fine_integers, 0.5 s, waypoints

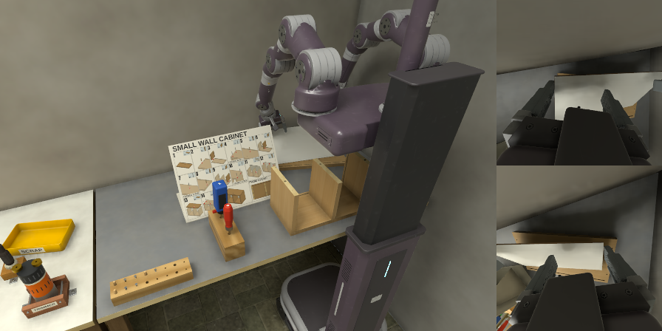R 515 -180 934, 3 22 -97, -8 -97 -23, 91. L 547 73 929, 25 -39 -88, -33 -89 30, 91. Base. Camera -652 664 1659, 77 -29 -57, -36 -93 -2
51475,-17988,93390,-29109,1190,-359,9139,54682,7266,92865,27119,-3962,4476,9122,0,0,0

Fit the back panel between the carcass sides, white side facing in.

48349,-17199,99629,-28882,1066,-289,9032,51304,7396,99092,26835,-4075,4335,9017,-17,-3,0
